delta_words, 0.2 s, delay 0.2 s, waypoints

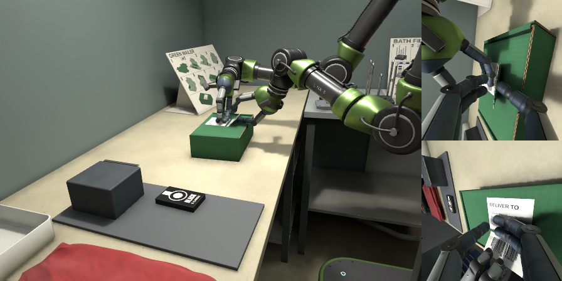R 19 298 952, -19 77 -60, 22 63 74, 6, tips 0 -12 146, 12 10 146, -12 11 146. L 73 289 949, -76 49 42, 48 87 -13, 14, tips 0 17 145, 12 -14 147, -12 -14 147. Base. Camera 393, -2 37 93, 100 4 0

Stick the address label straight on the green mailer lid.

R right 5 down 10 away 8 tipaway 0 open 6t500499500i500508503m500506503 L right 16 near 6 tipaway 0 close 1t500499501i500500500m500501499 B500500499
